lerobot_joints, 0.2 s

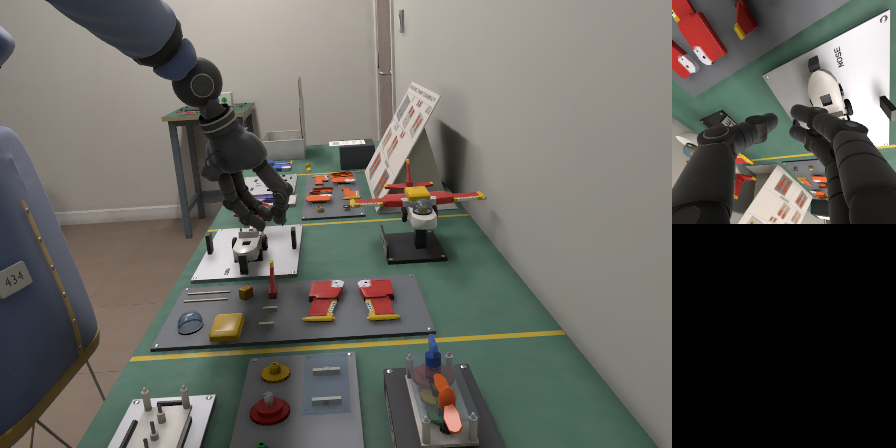R joints 140 21 -102 129 -56 17 53, 549 104 100, 30 25 -92, -86 48 -15, 15, tips 0 -19 176, 15 18 178, -15 19 178. Torso joints 340. Base. Camera 728 -858 398, -6 95 -32, 100 4 -6
{"j1.pos": 139.6, "j2.pos": 20.9, "j3.pos": -102.4, "j4.pos": 129.4, "j5.pos": -56.2, "j6.pos": 16.6, "j7.pos": 53.4, "grip.pos": 10, "thumb_x.pos": 0.0, "thumb_y.pos": -19.3, "thumb_z.pos": 175.9, "index_x.pos": 15.2, "index_y.pos": 17.8, "index_z.pos": 177.8, "middle_x.pos": -15.2, "middle_y.pos": 18.5, "middle_z.pos": 177.7, "t1.pos": 339.8, "forward.pos": 0.0, "left.pos": 0.0, "turn_left.pos": 0.0}

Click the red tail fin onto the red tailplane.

{"j1.pos": 138.7, "j2.pos": 27.3, "j3.pos": -105.1, "j4.pos": 129.5, "j5.pos": -54.8, "j6.pos": 21.3, "j7.pos": 34.7, "grip.pos": 11, "thumb_x.pos": 0.0, "thumb_y.pos": -20.5, "thumb_z.pos": 176.1, "index_x.pos": 15.2, "index_y.pos": 18.3, "index_z.pos": 178.7, "middle_x.pos": -15.2, "middle_y.pos": 18.2, "middle_z.pos": 177.7, "t1.pos": 340.8, "forward.pos": -0.1, "left.pos": -0.1, "turn_left.pos": 0.0}
